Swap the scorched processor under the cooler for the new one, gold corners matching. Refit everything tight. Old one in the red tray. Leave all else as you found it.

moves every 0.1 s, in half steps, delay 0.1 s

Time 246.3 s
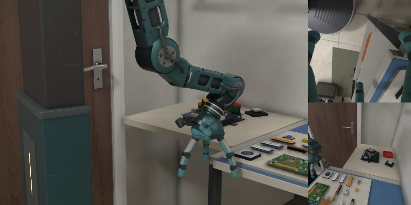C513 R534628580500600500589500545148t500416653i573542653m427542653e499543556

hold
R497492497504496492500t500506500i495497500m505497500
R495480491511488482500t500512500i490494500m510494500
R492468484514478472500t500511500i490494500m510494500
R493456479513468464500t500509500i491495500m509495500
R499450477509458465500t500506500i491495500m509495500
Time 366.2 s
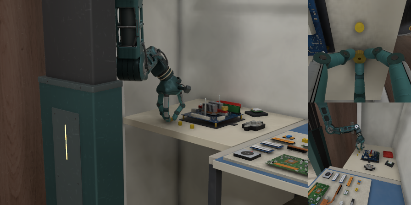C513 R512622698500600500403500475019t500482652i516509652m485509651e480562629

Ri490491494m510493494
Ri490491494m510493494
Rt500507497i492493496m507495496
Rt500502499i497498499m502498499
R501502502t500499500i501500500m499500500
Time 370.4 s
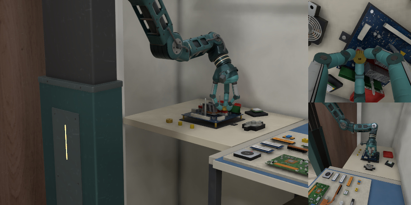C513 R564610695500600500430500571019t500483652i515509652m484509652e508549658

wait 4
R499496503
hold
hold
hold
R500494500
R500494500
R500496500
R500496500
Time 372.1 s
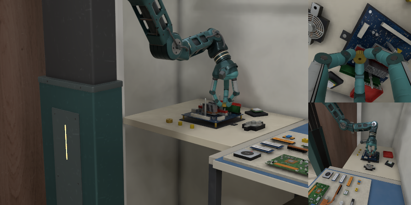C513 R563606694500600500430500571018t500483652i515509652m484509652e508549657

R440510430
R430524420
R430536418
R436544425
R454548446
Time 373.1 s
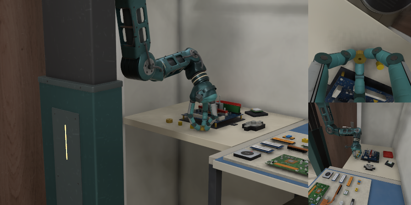C513 R541622668500600500430500571018t500483652i515509652m484509652e485561631

R500500500
hold
Rt500510495i485492492m515492492
Rt500504499i495497498m505497498
R500502500t500499500i501500500m499500500
Rt500499500
R500500500t500498500i501501500m499501500
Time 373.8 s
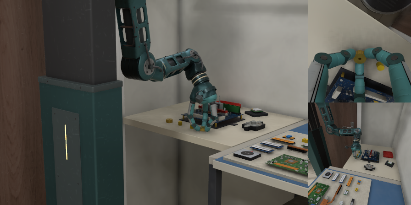C513 R541623668500600500430500571020t500482652i516509653m483510653e485561631

Rt500498500i502501500m498501500
Rt500495500i505503500m495503500
Rt500495500m495503500
Rm497502500
Rt500498500
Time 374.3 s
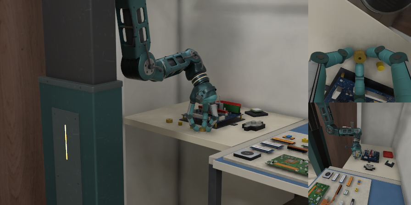C513 R541623668500600500430500571031t500477652i521512652m479512653e485561631

R500502500
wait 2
R500480500t500494500i505503500m495503500
R500456500t500489500i512507500m488507500
R503430501t500485500i514508500m486508500
R503412508t500483500i515509500m485509500
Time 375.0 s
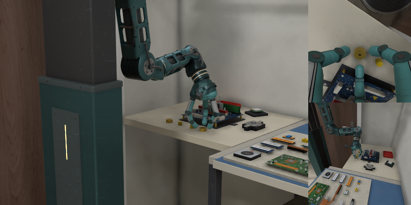C513 R541618668500600500430500571044t500469653i527515653m474515653e485561631

R514416540501494502500t500485500i513507500m487508500
R523434574501488502500t500490500
R534466600498484501500
R539496614498482501500
R537512614500482500500
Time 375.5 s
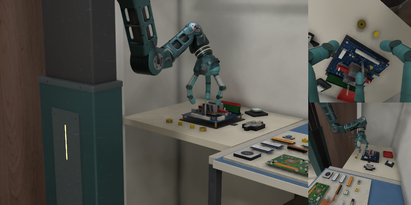C513 R546600682500600500425500566084t500449653i544525653m456525653e494558643

R534520605502484499500
R524528576502488499500
R516534545502492499500
R507538521
R502536506
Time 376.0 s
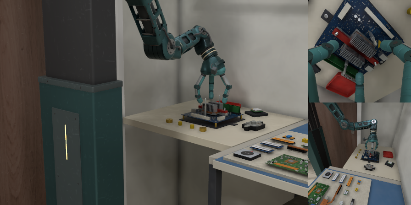C513 R553606706500600499417500555085t500449653i544525653m456526653e503549661

R500522500
hold
R499500498
hold
Rt500503500i498499500m502499500
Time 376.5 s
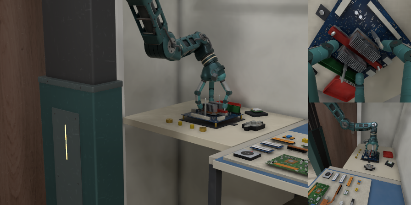C513 R553611707500600500416500555085t500449653i544525653m456526653e503549661

Rt500508500i493496500m507496500
Rt500512500i490494500m510494500
Rt500512500i490494500m510494500
Rt500512500i489494500m511494500
Rt500502499i498499499m502499499
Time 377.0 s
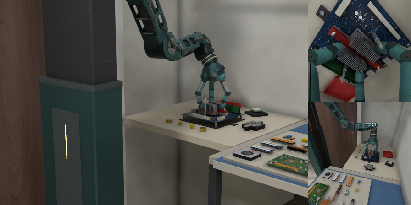C513 R553611707500600500416500555068t500458653i537521653m463521653e503549661

Rt500506498i493496498m507496498
Rt500510497i488493496m513493496
Rt500512497i486492496m514492496
Rt500511497
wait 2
R500482500
R500466500
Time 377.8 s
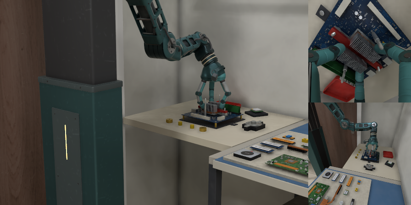C513 R553611707500600500417500555062t500461652i534520652m465520652e503549661

R500454500
R500444500
R502420493
R504408482
R510442444
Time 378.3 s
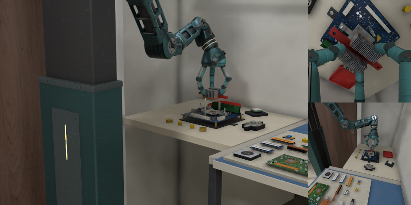C513 R554594706500600500416500555062t500462652i534520652m465520652e503549661

R518492405
R521530387
R521548389
R520558392
R521562394
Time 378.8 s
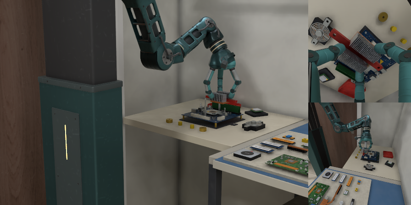C513 R559597680500600500416500555062t500462652i534520652m465520652e500556646

R519562396
R518560403
R514556423
R510548448
R504536473
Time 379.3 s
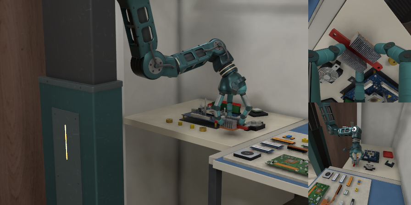C513 R564614655499600500416499555062t500462652i534520652m465520652e493560632

R499526492
R500514500
hold
hold
hold
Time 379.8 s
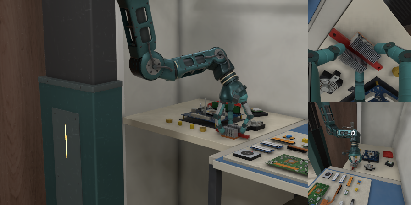C513 R564619653500600500416500555062t500462652i534520652m465520652e492561630

R500500500t500505499i493496498m507496498
Rt500501500i499500500m501500500
Rt500499500i501500500m499500500
R500498500t500498500i501501500m499501500
R500488500t500498500i502501500m498501500
R500476500t500498500i502501500m498501500
R500472500t500492500i507504500m493504500
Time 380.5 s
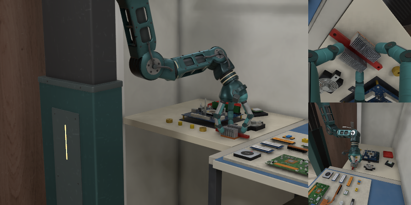C513 R564618653500600500417500555066t500459653i536521653m463521653e492561631

R498476501m495503500
R500486500
R500496500
hold
hold
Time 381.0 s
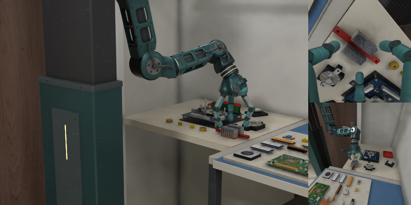C513 R564613653500600500417500555081t500451653i543525653m458524653e492561631

Rt500496500i503502500m497502500
Rt500481500i516509500m483510500
Rt500461495i534520495m465520495
Rt500453487i544525487m456525487
Rt500462484i536521484m464521484
Rt500478488
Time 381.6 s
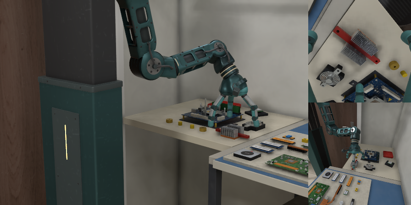C513 R564613653500600500416500555148t500406645i581547646m419547646e492561631

Rt500490493
hold
Rt500495495
Rt500500499
hold
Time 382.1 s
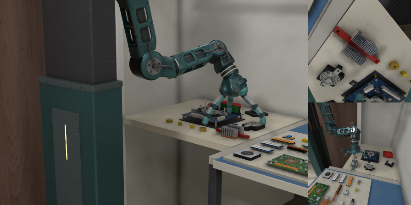C513 R564613653500600500416500555148t500391635i594554638m406555637e492561631

R494494513500498500500t500509507i494497503m506497503
R485486537500494500500t500513510i490494507m511494507
R476476565500486500500t500512509i489494508m511494508
R465466590500482500500t500499499i498499501m502499501
R458460605500480500500t500502501i495497503m505497503
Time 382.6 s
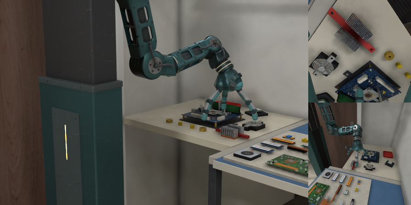C513 R560609663500600500413500549148t500404645i584549645m415549644e492560632

R456458612501478502500t500499500i498499502m502499502
R455470615501476502500t500503503i497498503m503498503
R454490613501476502500t500504503i497499503m503498503
R463524591501482502500t500503501i497498501m503498501
R480562551503490501500t500507503i491495504m508495504
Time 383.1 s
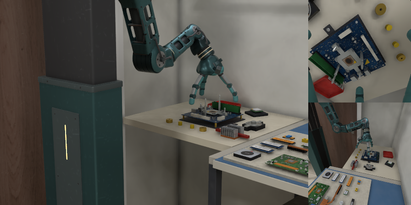C513 R548603694500600499404500530148t500405647i581547647m419547647e494558645

R494574519t500499500i499499501m500500501
R499560503t500502502i495497503m504498503
R499534498t500507503i491495504m510494504
R499514498t500501500i503502498m498501499
hold
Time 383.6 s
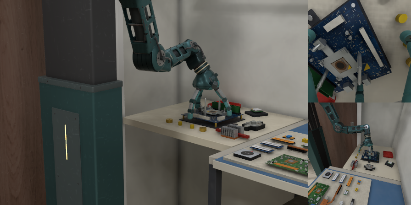C513 R546617698500600500404500527148t500412650i572541652m427542651e494557647

Rm492504496
Rm497502498
R501500497500498500500t500506504i497498503m505497504
R503502497t500511505i492495505m510494505
R504502499499498498500t500513504i491495504m511494504
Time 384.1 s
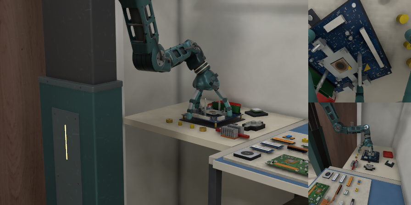C513 R546617698500600500404500526148t500412650i578545649m422545650e494557647

Ri491495502m505497501
R500500500500498500500t500496499i500500501m503499502
Rt500498500i497498502m509495504
Rt500502501i494497503m512493505
Rt500505501m509495503
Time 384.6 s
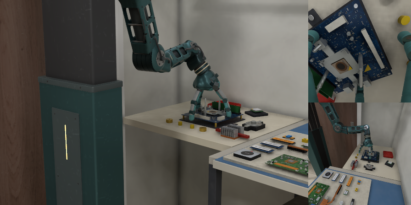C513 R546617698500600500403500525148t500415651i570540653m427542652e494557647

Rt500511504i491495502m514492504
R501490497t500511504i493496501
R501474497
R500462500t500509503
R500458500
